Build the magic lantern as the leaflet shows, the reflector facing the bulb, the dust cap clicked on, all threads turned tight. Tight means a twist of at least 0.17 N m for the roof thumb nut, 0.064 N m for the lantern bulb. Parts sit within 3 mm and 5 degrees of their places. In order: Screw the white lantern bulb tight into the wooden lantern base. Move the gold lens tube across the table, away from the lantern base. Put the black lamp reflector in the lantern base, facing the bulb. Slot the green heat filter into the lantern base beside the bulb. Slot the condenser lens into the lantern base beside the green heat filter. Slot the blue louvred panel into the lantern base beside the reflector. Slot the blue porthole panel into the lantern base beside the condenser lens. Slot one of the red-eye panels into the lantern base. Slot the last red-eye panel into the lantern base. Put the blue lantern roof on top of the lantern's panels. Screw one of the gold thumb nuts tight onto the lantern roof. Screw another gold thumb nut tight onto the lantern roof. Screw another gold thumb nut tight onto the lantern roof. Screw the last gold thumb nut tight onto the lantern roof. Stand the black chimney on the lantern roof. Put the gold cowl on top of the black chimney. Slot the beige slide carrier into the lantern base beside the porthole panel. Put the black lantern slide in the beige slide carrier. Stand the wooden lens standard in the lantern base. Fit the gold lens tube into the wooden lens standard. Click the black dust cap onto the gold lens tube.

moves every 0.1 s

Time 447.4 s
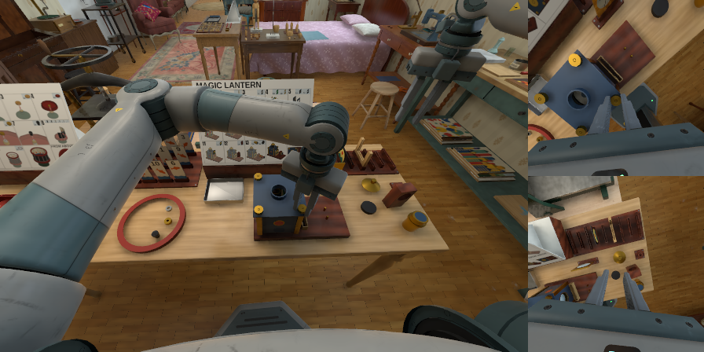C549 R604581373500600500594500465034e645526299 L526617319500600500578500437023e444552338

L499499499500565500500
L499499499500554500500
L500499499500536500500
L500499499501520500500
hold
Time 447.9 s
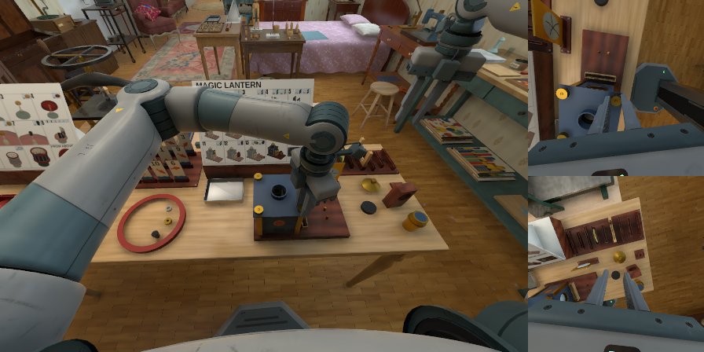C549 R604581373500600500594500465034e645526299 L526617319500600500531500405023e444552338

hold
L499499498
hold
L499499498500500500511
hold
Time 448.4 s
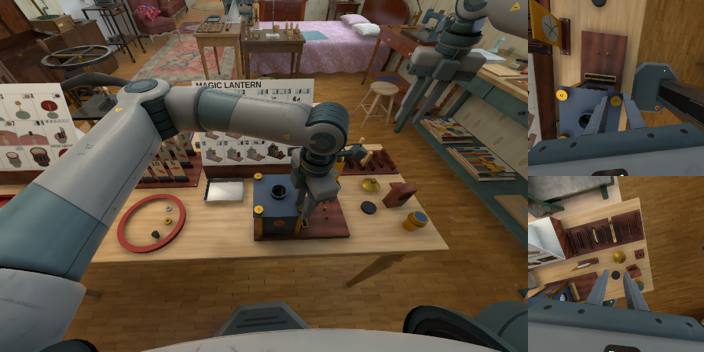C549 R604581373500600500594500465034e645526299 L526617319500600500529500404034e444552338

hold
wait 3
L498484499
L494468499500499500500
L478457498500495500500
L459458497500489500500
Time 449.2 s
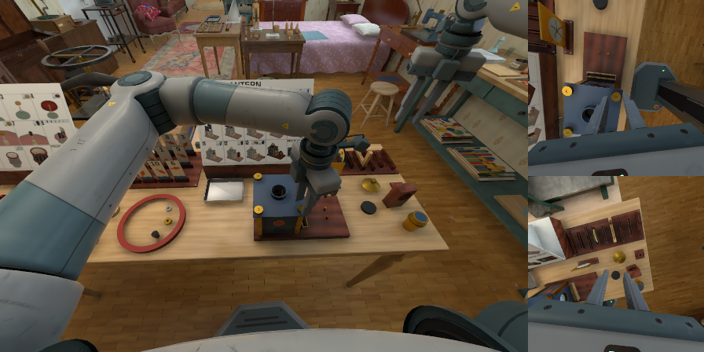C549 R604581373500600500594500465034e645526299 L525610319500600500531500405034e442547338

L439474496500484500500
L425491496500481500500
L417506496499479500500
L415512496499478500540
L414514495499477500540e412510475
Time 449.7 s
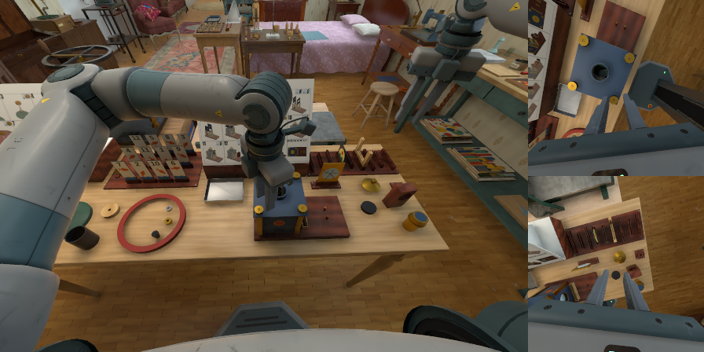C549 R604581373500600500594500465034e645526299 L498605318501600501553500415042e415546335

L414515494500477501540
L414515494500477501500
L414515494500478501500
L413515495499478500500
L413515495499478500500e415513437
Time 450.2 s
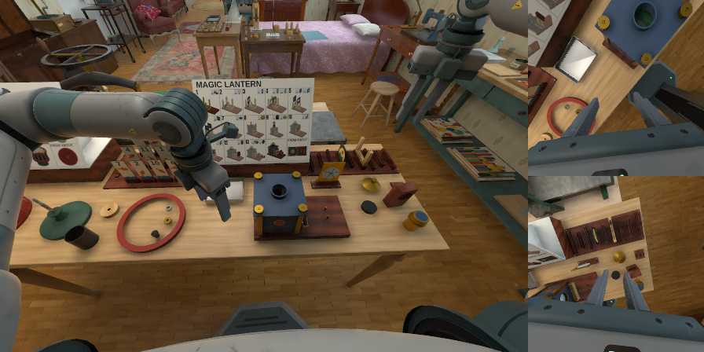C549 R604581373500600500594500465034e645525299 L464610316501600501576500435082e379550319

L414515495499478501500e420510430
L414515495500478501500e427507424
L415515495500478501500
L415515495500477501500
L414515495500477501500
